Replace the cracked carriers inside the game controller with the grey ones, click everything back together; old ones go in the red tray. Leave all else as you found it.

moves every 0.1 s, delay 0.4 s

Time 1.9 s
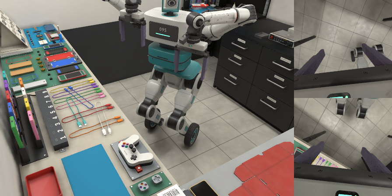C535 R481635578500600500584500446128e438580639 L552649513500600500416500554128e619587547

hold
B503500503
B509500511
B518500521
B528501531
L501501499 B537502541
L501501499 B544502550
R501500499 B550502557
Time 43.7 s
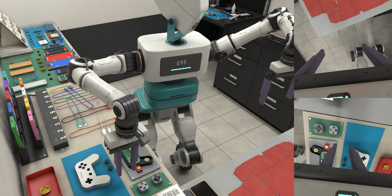C535 R490671388496600498413495451042e445607445 L636649461500600500404500471128e653586534

R514515502500500499500
R506519501
R501519500
R499511500
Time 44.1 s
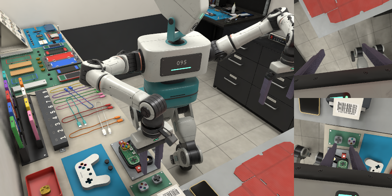C535 R507672389499600500413499451042e454607442 L636649461500600500404500471128e653586534

hold
R500500499
hold
R500501500
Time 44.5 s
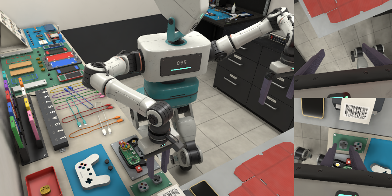C535 R510680390500600500413500451042e455610441 L636649461500600500404500471128e653586534

R500507500
R500515500
R500516500
R500512500
R500506500
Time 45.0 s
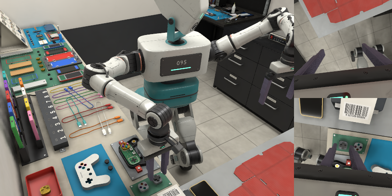C535 R511680390500600500413500451042e455610441 L636649461500600500404500471128e653586534

hold
hold
R500500500500500500496
hold
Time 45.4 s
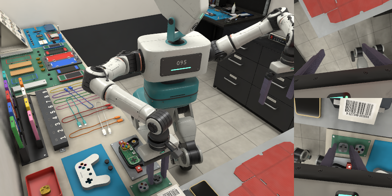C535 R511686390500600500413500451042e455613440 L636649461500600500404500471128e653587534

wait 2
R500500500500500500496
hold
R500500500500500500496
hold
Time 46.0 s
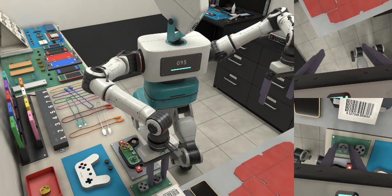C535 R511687390500600500413500451038e455613440 L636649461500600500404500471128e653586534

R500500500500500500496
hold
hold
hold
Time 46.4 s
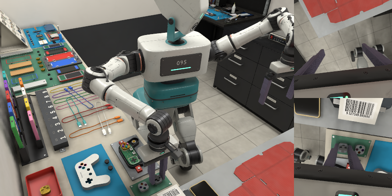C535 R511687390500600500413500451031e455613440 L636649461500600500404500471128e653586534

R500492500
R500483500
R500476500
R500474500
R499475502
R496479504
R489488510
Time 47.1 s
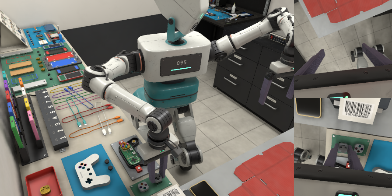C535 R510682390500600500413500451031e455610441 L636649461500600500404500471128e653586534

R482495517
R473499525
R467500530e460499520
R467501530
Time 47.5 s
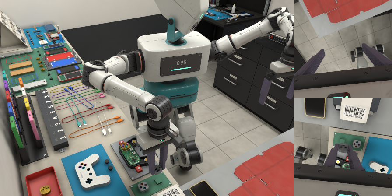C535 R509672391500600499413500451031e452607443 L636649461500600500404500471128e653586534

R472502526
R480506518
R488511511
R495516505
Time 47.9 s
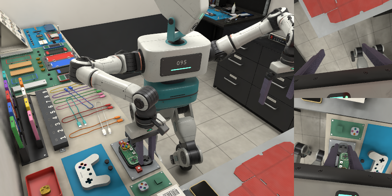C535 R497671402500600499413500451031e435607451 L636649461500600500404500471128e653587534

R499517501
R500511500
hold
hold
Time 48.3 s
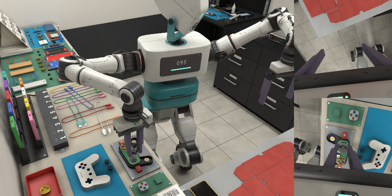C535 R489675409500600499413500451031e429610455 L636649461500600500404500471128e653587534

hold
R500506500
R500511500
R500510499
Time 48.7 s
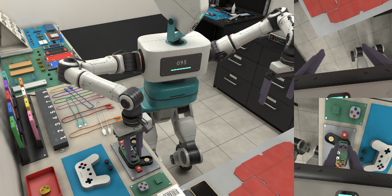C535 R489679410500600500413500451031e428611454 L636649461500600500404500471128e653587534

R500506500
R500503500
R500502500
hold
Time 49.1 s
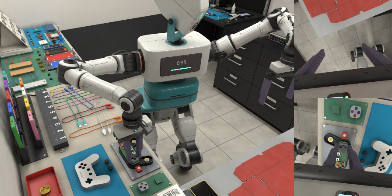C535 R489682409500600500413500451031e428612454 L636649461500600500404500471128e653587534

hold
R500501500500500500510
R500501500500500500508
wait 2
R500495500
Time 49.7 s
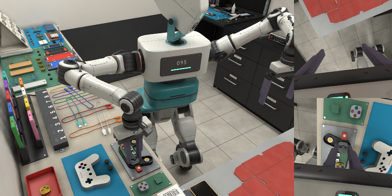C535 R489682409500600500413500451031e428613454 L636649461500600500404500471128e653587534

R500486500
R500480501
R499479502
R495484508500500500497e496493506
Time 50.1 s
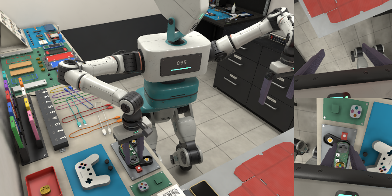C535 R489683409500600500413500451039e428613454 L636649461500600500404500471128e653587534

R491492517
R485497527500500500497
R479499535
R480501536501500500497
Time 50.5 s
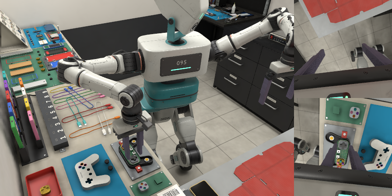C535 R489674410500600499413500451036e427610456 L636649461500600500404500471128e653586534

R484503529
R490507519501500501497
R495514509
R498517503501500500497
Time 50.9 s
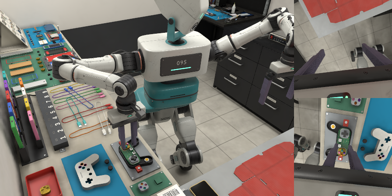C535 R481673423500600499413500451030e417614465 L636649461500600500404500471128e653586534

R499515501
R500509500500500500497
hold
R500501500500500500497
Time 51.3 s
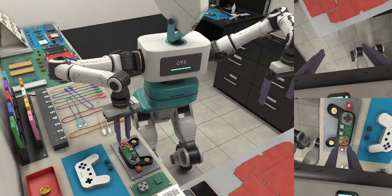C535 R478676430500600499413500451027e413617468 L636649461500600500404500471128e653586534

hold
R500500500500500500497
hold
R500500500500500500497
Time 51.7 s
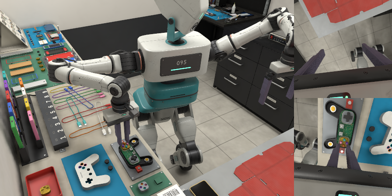C535 R477681430500600500413500451018e413619469 L636649461500600500404500471128e653586534

hold
R500500500500500500497
hold
R500500500500500500497
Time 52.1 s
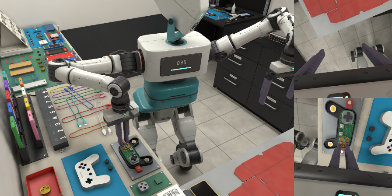C535 R477681430500600500413500451012e413619469 L636649461500600500404500471128e653586534

hold
hold
hold
hold
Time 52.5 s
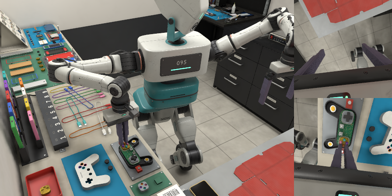C535 R477681430500600500413500451008e413619469 L636649461500600500404500471128e653586534

R500492500
R500484500
R501479499e503488500
R502479497e504489498
R503485493500503500500e506492495
R505493489500507500500
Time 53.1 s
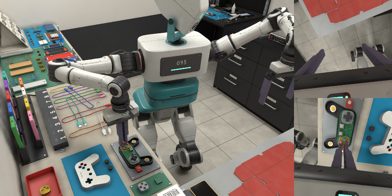C535 R477678430500600500413500451007e413618469 L636649461500600500404500471128e653586534

R509498480500511500500
R513500472500514500500
R515500468500516500500
R515500467500517500500
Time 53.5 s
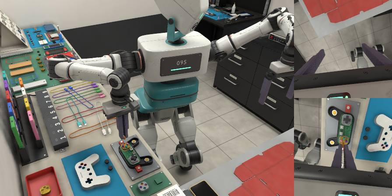C535 R478671428500600500411500454007e416614467 L636649461500600500404500471128e653587534

R515500467499518500500
R516500467499517500500
R516500467499517500500e527491483
R515500467499517500500e528491484
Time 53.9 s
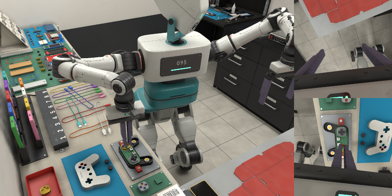C535 R484670416500600500403500474007e425609458 L636649461500600500404500471128e653587534

R515499467499517500500
R514500469499516500500
R511502476499513500500
R507505484499510500500
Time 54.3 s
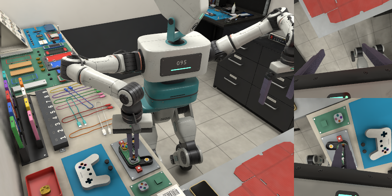C535 R491671401500600500400500501007e437606450 L636649461500600500404500471128e653587534

R504512489499506500500
R503519492
R502520496
R501516499
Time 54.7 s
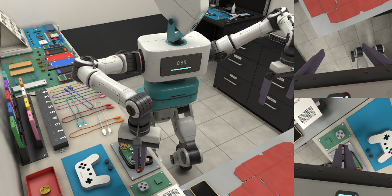C535 R497671389500600500403500523007e448606445 L636649461500600500404500471128e653586534

R500510500
R500504500
hold
hold
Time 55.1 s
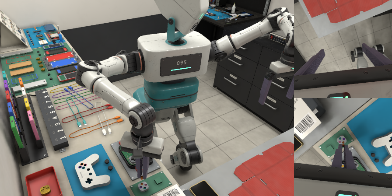C535 R498679386500600500404500527007e449609443 L636649461500600500404500471128e653587534

hold
hold
R500505500
R499509500
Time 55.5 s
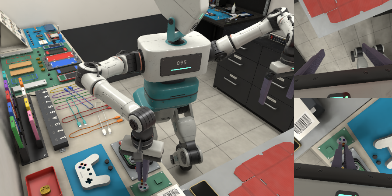C535 R498680386500600500404500527007e449610443 L636649461500600500404500471128e653587534

R499509500
R500506500
R500505500
R500504500
R500503500
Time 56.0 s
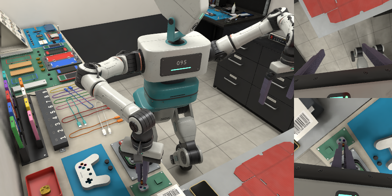C535 R498683386500600500404500527007e448611443 L636649461500600500404500471128e653587534

hold
hold
R500500500500500500508
hold
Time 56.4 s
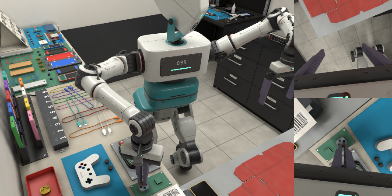C535 R498685386500600500404500527007e448612443 L636649461500600500404500471128e653587534

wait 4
R500496500
R500488500
R500479500
R500473500
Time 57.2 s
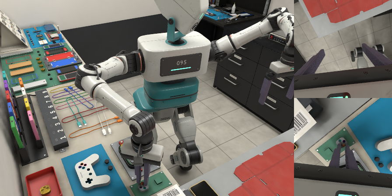C535 R498685386500600500404500527015e448612443 L636649461500600500404500471128e653587534

R500475502
R498482506501501500500
R496490511501505500500
R495496516500510500500e487492509
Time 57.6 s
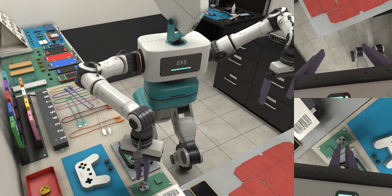C535 R498677386500600499404500527015e448609443 L636649461500600500404500471128e653587534

R493499522500513500500e481495511
R491500528500515500500e477497513
R489501531500517500500
R489500532501517500500
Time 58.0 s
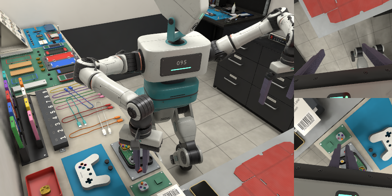C535 R496671391500600500406500534015e445605446 L636649461500600500404500471128e653587534

R490500532501517500500
R490500532501517500500
R489500532501517500500
R489500532501518500500
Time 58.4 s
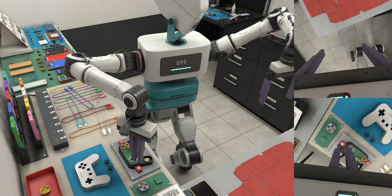C535 R492671404500600499417500556015e434605453 L636649461500600500404500471128e653586534

R490500530501517500500
R492501526501515500500
R494503520501512500500e490502511
R495506514501507500500
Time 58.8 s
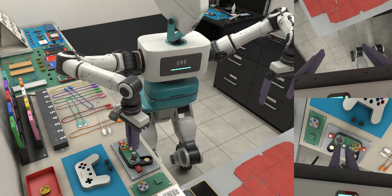C535 R487671418500600499435501576015e424607460 L636649461500600500404500471128e653586534

R497511508500503500500
R499518503
R500519501
R500514500
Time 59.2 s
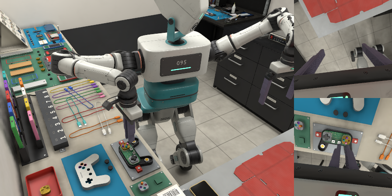C535 R484673428500600500450501587015e419609465 L636649461500600500404500471128e653587534

R500508500
R500503500
R500501500
R500500500500500500497
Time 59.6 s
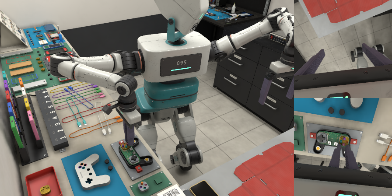C535 R484680428500600499451501587015e418611465 L636649461500600500404500471128e653587534

R500500500500500500496
hold
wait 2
R500500500500500500497
hold
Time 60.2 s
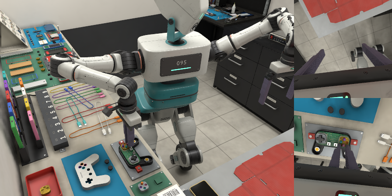C535 R484681428500600500451501587015e418612465 L636649461500600500404500471128e653587534

hold
hold
hold
R500492500
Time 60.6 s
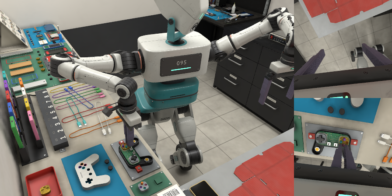C535 R484681428500600499451501587008e418612465 L636649461500600500404500471128e653587534

R500483500
R501479499
R502479496
R505485488
R508493479
R513498469e523487482
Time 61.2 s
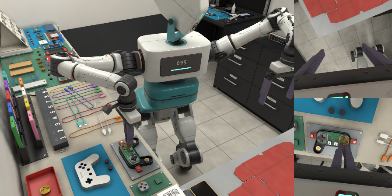C535 R484676428500600499451501587008e418610465 L636649461500600500404500471128e653587534

R517500460e530486478
R519500455500500500500
R520501454
R520501453
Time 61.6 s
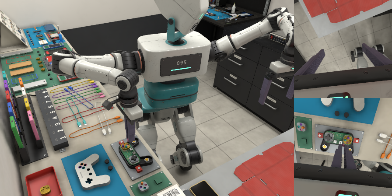C535 R487670421500600500451500587008e425605460 L636649461500600500404500471128e653587534

R519501455
R517502461
R513504469
R508512480
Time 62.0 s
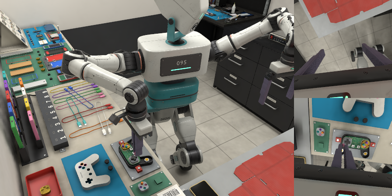C535 R495670402500600501451499587008e441603449 L636649461500600500404500471128e653587534

R504519489
R501520495
R500517499
R500511500
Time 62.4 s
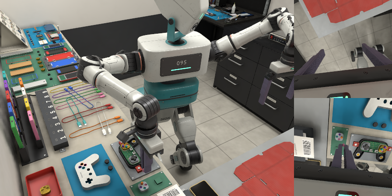C535 R502672386500600501451499587008e454605443 L636649461500600500404500471128e653587534

hold
hold
hold
hold
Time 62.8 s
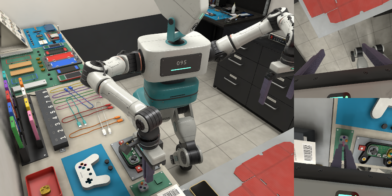C535 R503680385500600500451500587008e454609442 L636649461500600500404500471128e653587534

R500505500
R500509500
R500509500
R500506500
R500505500
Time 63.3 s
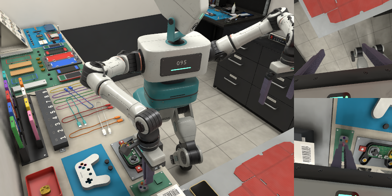C535 R503681385500600500451500587008e454609441 L636649461500600500404500471128e653587534

R500505500
hold
hold
R500500500500500500507
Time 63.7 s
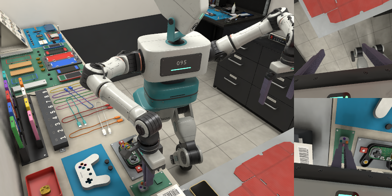C535 R503684385500600500451500587008e454610441 L636649461500600500404500471128e653587534

hold
hold
hold
hold
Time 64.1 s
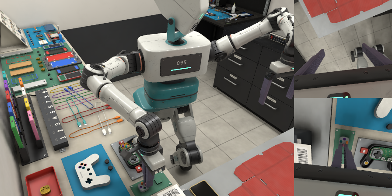C535 R503685385500600500451500587008e454610441 L636649461500600500404500471128e653587534

R500493500
R500485500e502490502
R500477500
R499472500
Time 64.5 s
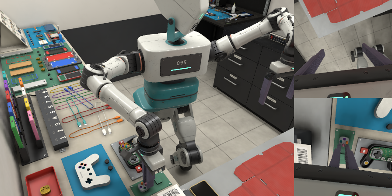C535 R503685385500600500451500587015e453610441 L636649461500600500404500471128e653587534

R497476504
R494484509
R488493518
R482498527
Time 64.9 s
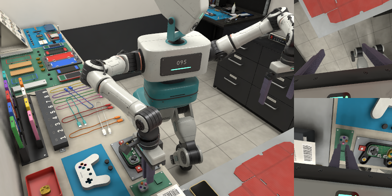C535 R502676385500600500451500587015e454606442 L636649461500600500404500471128e653586534

R476500535
R472500540
R471500542
R471500541
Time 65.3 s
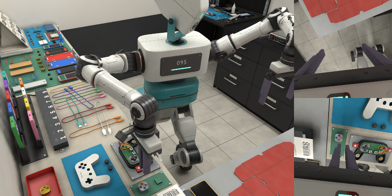C535 R497671392500600500451500587015e445603447 L636649461500600500404500471128e653586534

R473500539e466509528
R475500537e471510526
R481503529
R486508519
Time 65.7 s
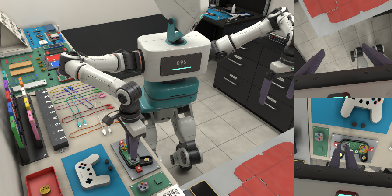C535 R485671410501600499451501587015e426606458 L636649461500600500404500471128e653586534

R493514510
R497519503
R499518501
R500513500
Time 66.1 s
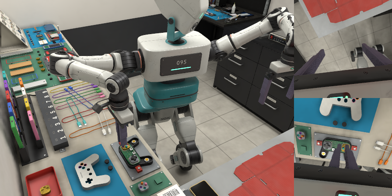C535 R476673423501600499451501587015e416611468 L636649461500600500404500471128e653586534

R500507500
hold
hold
R500500500500500500497
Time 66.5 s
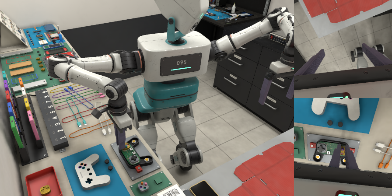C535 R476680424500600500451500587015e415614468 L636649461500600500404500471128e653586534

R500500500500500500496
hold
R500500500500500500497
hold
R500500500500500500497
